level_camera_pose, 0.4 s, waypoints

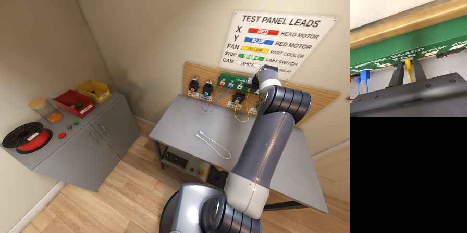R 506 476 661, 23 82 53, 92 0 -40, 26. Base. Camera 1537, 0 75 66, 100 0 0
R627619415523582553592500460026 B500500500

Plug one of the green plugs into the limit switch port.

R625614411523582553592500460026
